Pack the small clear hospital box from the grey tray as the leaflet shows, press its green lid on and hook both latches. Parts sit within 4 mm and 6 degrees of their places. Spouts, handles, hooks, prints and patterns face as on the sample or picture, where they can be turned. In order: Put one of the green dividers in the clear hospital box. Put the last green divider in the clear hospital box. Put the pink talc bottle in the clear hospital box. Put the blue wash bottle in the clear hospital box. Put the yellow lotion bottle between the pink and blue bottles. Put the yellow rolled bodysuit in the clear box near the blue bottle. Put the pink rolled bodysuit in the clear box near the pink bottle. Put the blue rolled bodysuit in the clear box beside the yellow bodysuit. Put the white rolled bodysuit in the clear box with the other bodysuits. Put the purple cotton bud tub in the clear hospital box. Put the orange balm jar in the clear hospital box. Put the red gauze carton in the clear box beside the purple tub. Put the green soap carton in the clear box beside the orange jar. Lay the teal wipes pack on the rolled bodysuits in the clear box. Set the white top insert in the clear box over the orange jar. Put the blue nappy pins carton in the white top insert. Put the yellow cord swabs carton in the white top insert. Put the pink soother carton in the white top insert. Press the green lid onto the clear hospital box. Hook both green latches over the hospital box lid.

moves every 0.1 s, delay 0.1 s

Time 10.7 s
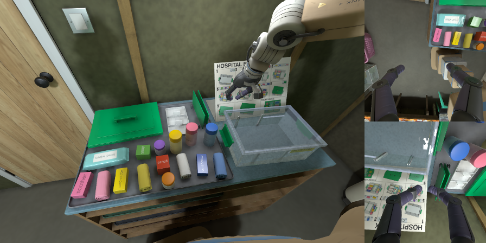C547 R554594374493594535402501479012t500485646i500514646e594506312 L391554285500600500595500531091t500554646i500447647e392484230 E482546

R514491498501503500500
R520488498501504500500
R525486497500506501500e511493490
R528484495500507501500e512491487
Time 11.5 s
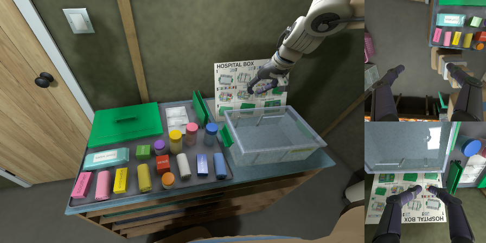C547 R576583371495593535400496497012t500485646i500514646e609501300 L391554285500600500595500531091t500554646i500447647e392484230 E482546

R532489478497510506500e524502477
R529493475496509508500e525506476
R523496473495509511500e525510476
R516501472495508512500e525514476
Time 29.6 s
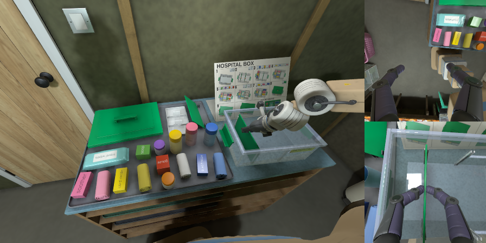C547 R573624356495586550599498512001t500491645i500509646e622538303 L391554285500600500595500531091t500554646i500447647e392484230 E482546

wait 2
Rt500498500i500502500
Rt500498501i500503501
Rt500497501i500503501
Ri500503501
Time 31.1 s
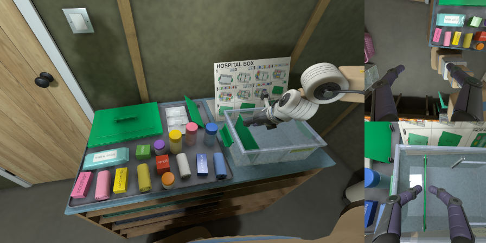C547 R572613357496586551600500509013t500485646i500514646e622534302 L391554285500600500595500531091t500554646i500447647e392484230 E482546

R481488516499527517500t500498500i500502500
R477492520499532520500
R476495522499535522500
R476498522499536523500e477498518
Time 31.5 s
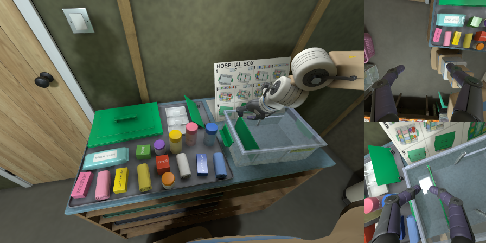C547 R564608365495586552590527466017t500482646i500517647e613531310 L391554285500600500595500531091t500554646i500447647e392484230 E482546

R476499522499535524500e477499517
R477499521499535524500
R477500521499535523500
R476499522499536524500
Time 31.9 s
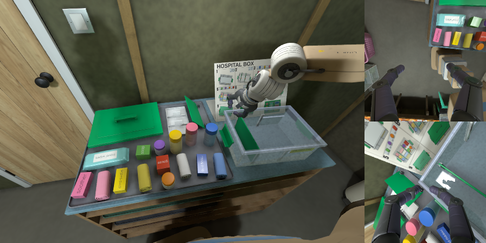C547 R553609375492585553546550427017t500482646i500517647e603532317 L391555285500600500595500531091t500554646i500447647e392484230 E482546

R476499522499535524500
R476499522498535524500
R476499522498535525500
R476499521498535525500
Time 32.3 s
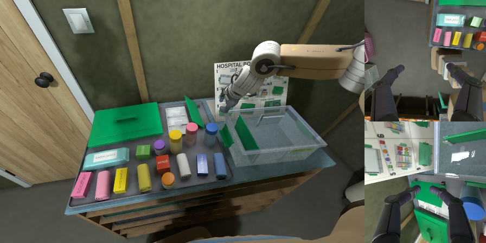C547 R542609385491584554483552416017t500482646i500517647e593536322 L391554285500600500595500531091t500554646i500447647e392484230 E482546

R477500521498535525500
R477500521498534524500
R477500521498533524500
R478501520497532524500
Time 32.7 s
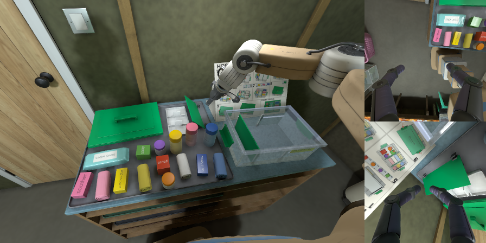C547 R532610395489582556428532439017t500482646i500517647e581541325 L391554285500600500595500531091t500554646i500447647e392484230 E482546

R481503518498528521500
R485504514499523517500
R489505510499516513500
R493506505499510508500
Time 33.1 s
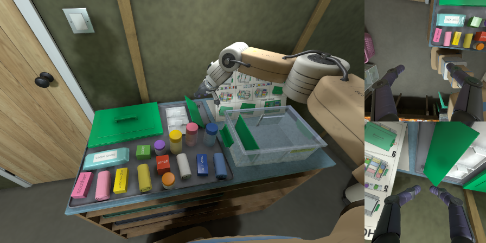C547 R525611402488581557405508469017t500482646i500517647e574545326 L391555285500600500595500531091t500554646i500447647e392484229 E482546

R497506501
R500504499501501501500
R501502499
R501500499
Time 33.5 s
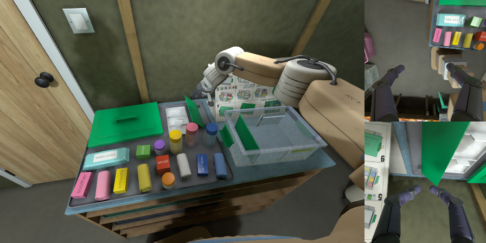C547 R523615404487581558402500479017t500482646i500517647e571548326 L391555285500600500595500531091t500554646i500447647e392484229 E482546

hold
hold
hold
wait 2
R502498498e496495501
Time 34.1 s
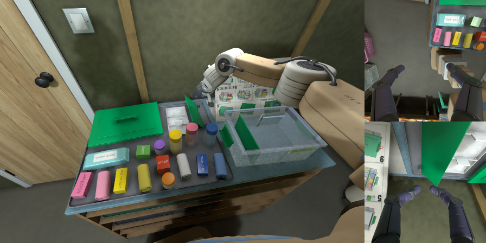C547 R523615404487580558402500478017t500482646i500517647e571548326 L391555285500600500595500531091t500554646i500447647e392484229 E482546

Re496495501
R502498498
hold
hold
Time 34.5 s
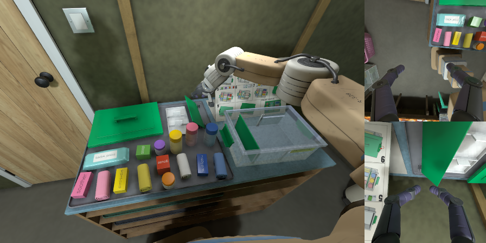C547 R523615404487580558402500478017t500482646i500517647e571546326 L391554285500600500595500531091t500554646i500447647e392484229 E482546

R496499498
R491499497499501500500
R485499496499502500500
R481499495500503500500
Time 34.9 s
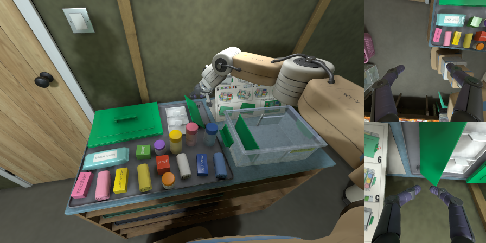C547 R519615404488581557402500480017t500482646i500517647e566546326 L391554285500600500595500531091t500554646i500447647e392484229 E482546

R484499495500503500500
R490498496
R494498497
hold
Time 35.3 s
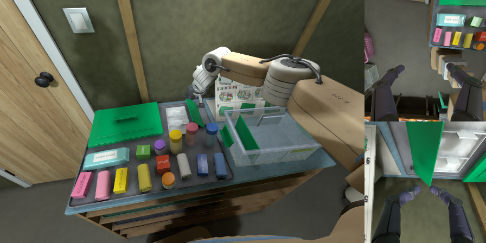C547 R514615403490581558402500482017t500482646i500517647e561546325 L391554285500600500595500531091t500554646i500447647e392484229 E482546

R500499499
hold
hold
hold
R498502497499500500500t500497500i500503500
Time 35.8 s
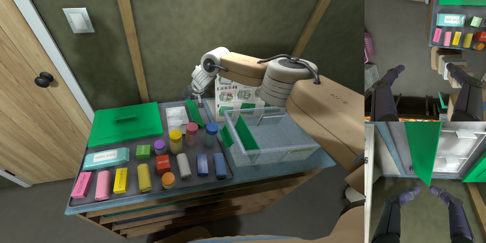C547 R514615403490581558402500482017t500482646i500517647e560547325 L391554285500600500595500531091t500554646i500447647e392484229 E482546

R495506496498500500500
R491511496496500499500i500503500
R488514496496500499500
R488514495496500499500
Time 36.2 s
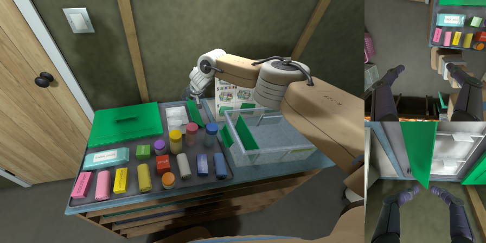C547 R510619402490584554402500482023t500480646i500519647e551548324 L391554285500600500595500531091t500554646i500447647e392484229 E482546

R487504500499500501500e462506487
R491504499499500500500e464506486
R503515492497500499500e481508491
R510519490497500498500e500510498
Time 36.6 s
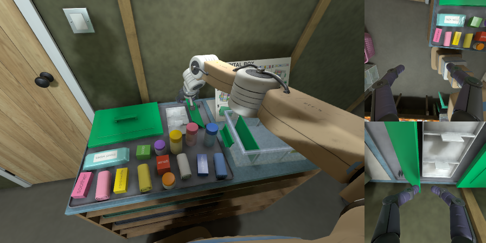C547 R505622403490585552402499482023t500480646i500520647e539550319 L391554285500600500595500531091t500554646i500447647e392484229 E482546

R512510497e510510502
R512508499e510509503
R511507499500500501500e511509502
R511506498e511508502
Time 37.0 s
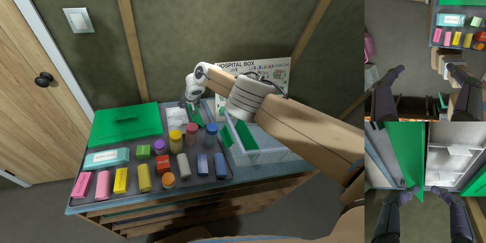C547 R509630402491587549402500482023t500480646i500520647e542555320 L391554285500600500595500531091t500554646i500447647e392484229 E482546

R510505498e508507501
R509505498e505507500
R507503498e504505500
R505501497e503504500
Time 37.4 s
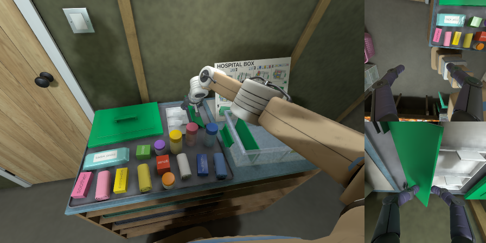C547 R512633402491587549402500482023t500480646i500520647e546558320 L391554285500600500595500531091t500554646i500447647e392484229 E482546

Re501501500
hold
hold
hold
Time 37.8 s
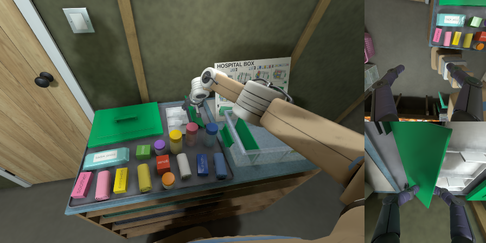C547 R513634402491587549402500482023t500480646i500520647e547558321 L391554285500600500595500531091t500554646i500447647e392484229 E482546

hold
R504494497
R508490498
R512488498
R514488498t500501500
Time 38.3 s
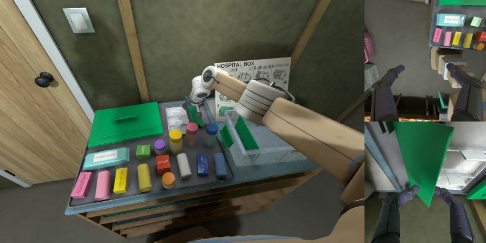C547 R514631403491586549402500482024t500480646i500520647e552558322 L391554285500600500595500531091t500554646i500447647e392484229 E482546

R514489499t500506498i500491497
R515490500t500513496i500481493
R515491500t500519492i500471487
R515492500t500521490i500470484
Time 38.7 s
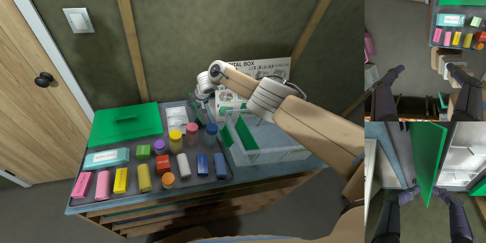C547 R520627403491586549402500482005t500488643i500509643e559557323 L391554285500600500595500531091t500554646i500447647e392484229 E482546

R514494499t500515493i500480490
R513495499t500510496i500489496
R509496499t500506498i500495499
R505497499t500504499i500497500
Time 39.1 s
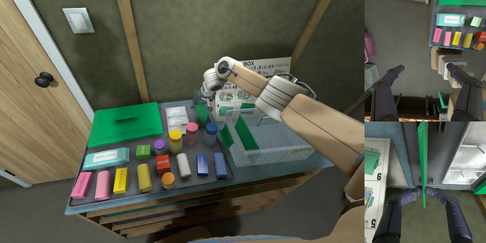C547 R525626404491586549402500482000t500490643i500505642e563557324 L391554285500600500595500531091t500554646i500447647e392484229 E482546

Rt500503499i500499500
Rt500501500i500501501
Rt500501500i500501501
Rt500507498i500492497
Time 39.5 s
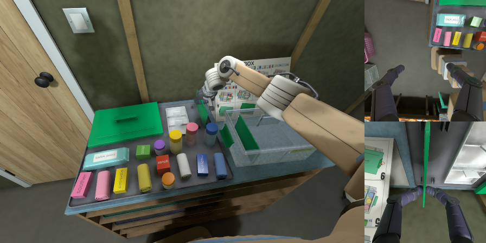C547 R526625405491587549402500482001t500489644i500507644e563557324 L391554285500600500595500531091t500554646i500447647e392484229 E482546

Rt500515493i500480489
Rt500521489i500471482
Ri500472482
Rt500520489i500471482
hold
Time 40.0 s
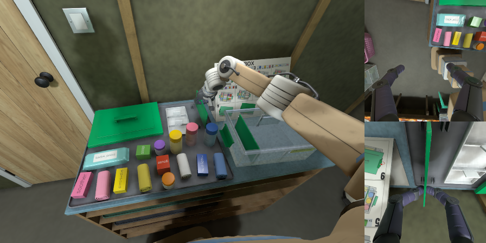C547 R526625405491587549402500482000t500492644i500506644e563557324 L391554285500600500595500531091t500554646i500447647e392484229 E482546

hold
R501493497i500471481
R501485497
R501473498
R501463498
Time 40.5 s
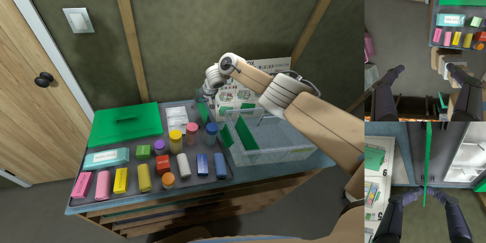C547 R526620404490586549402500482000t500492644i500506644e565554324 L391554285500600500595500531091t500554646i500447647e392484229 E482546

R501456497
R501452498
R501449497
R502451495
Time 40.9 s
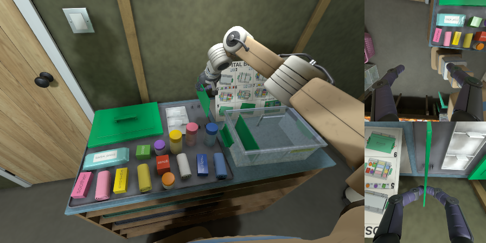C547 R526600404490586549402499482000t500492644i500506644e565544326 L391554285500600500595500531091t500554646i500447647e392484229 E482546

R508454491
R512460487
R514473485500501500500e516479498
R515488483e523483498
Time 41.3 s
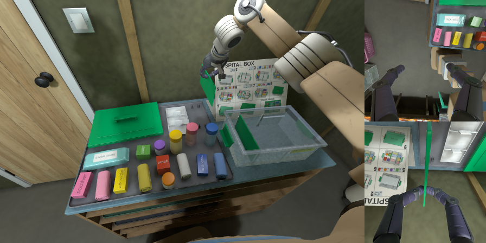C547 R529584401490586550402499482000t500492644i500506644e567537326 L391554285500600500595500531091t500554646i500447647e392484229 E482546

R516496482e525486497
R516497483e521488497
R520496480499500500500e526491495
R532501468499501500500e543493489
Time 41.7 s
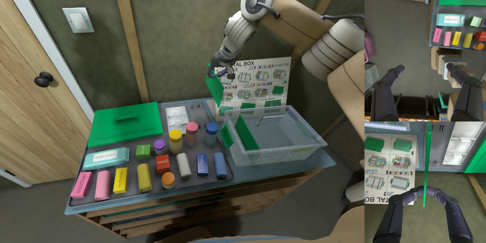C547 R536582394491586550401500483000t500492644i500506644e578530325 L391554285500600500595500531091t500554646i500447647e392484229 E482546

R543505459e556491481
R550508457499501500500e558492474
R553508461499501500500e554492469
R555509465499501500500e550492464
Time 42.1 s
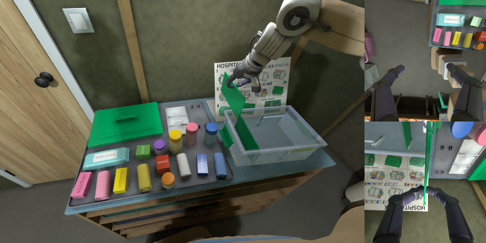C547 R558586376492586550401500485000t500492644i500506644e607526313 L391554285500600500595500531091t500554646i500447647e392484230 E482546

R556508470499501500500e546498461
R557508473499501500500e542510460
R555507476499501500500
R551506480
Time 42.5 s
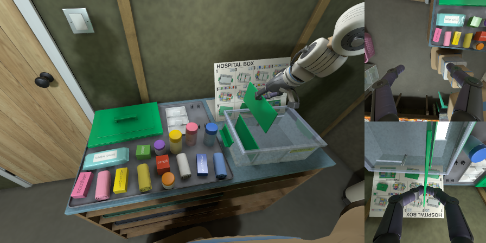C547 R580589366493586550401499486000t500492644i500506644e623527299 L391554285500600500595500531091t500554646i500447647e392484230 E482546

R545505485500501499500
R536504488
R526502491500501500500
R517500493500501500500
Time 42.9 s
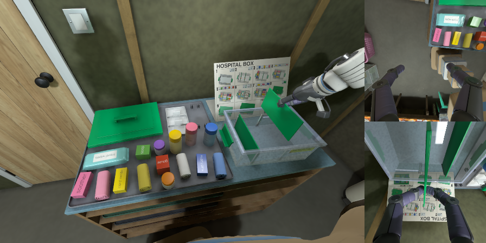C547 R598592360493587550401499487000t500492644i500506644e633537285 L391554285500600500595500531091t500554646i500447647e392484230 E482546

R510499496
R506499497500501499500
hold
R500498498
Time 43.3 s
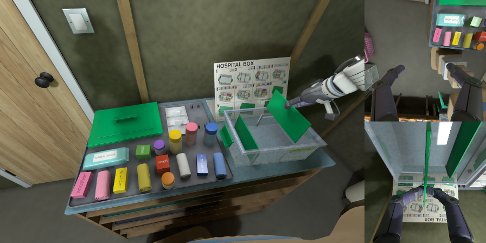C547 R603593359494587549401500488000t500492644i500506644e635539281 L391554285500600500595500531091t500554646i500447647e392484230 E482546

hold
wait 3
R499498499
R498498499
hold
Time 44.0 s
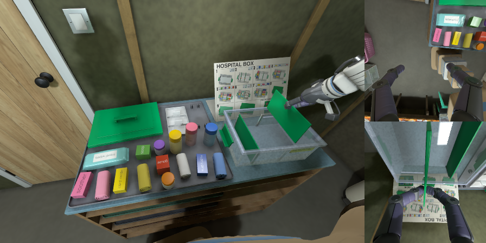C547 R603593359494587550401500488000t500492644i500506644e635539281 L391554285500600500595500531091t500554646i500447647e392484230 E482546

hold
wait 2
R499497499
hold
hold
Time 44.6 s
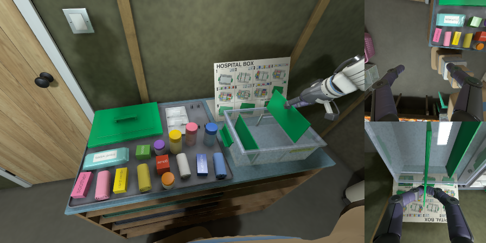C547 R603593359494587549401500488000t500492644i500506644e635539281 L391554285500600500595500531091t500554646i500447647e392484230 E482546

Ri500470480
R499499498
R500502498502499500500
R501505498503499500500
R501509498
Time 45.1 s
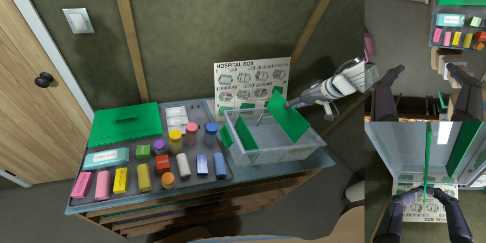C547 R603594359494586551401500488000t500492644i500506644e636540280 L391554285500600500595500531091t500554646i500447647e392484230 E482546

R500512498
R499514498
R499513498
R499510498
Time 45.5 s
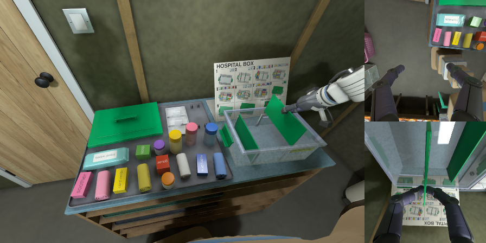C547 R603600359494586551401500487000t500492644i500506644e636541279 L391554285500600500595500531091t500554646i500447647e392484230 E482546

R499506498
R500503498
R500501499
hold
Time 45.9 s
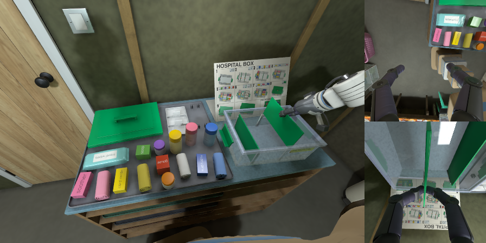C547 R603603359494585552401500488000t500492644i500506644e636542278 L391554285500600500595500531091t500554646i500447647e392484230 E482546

hold
hold
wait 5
R499500499501500500500
R499503499
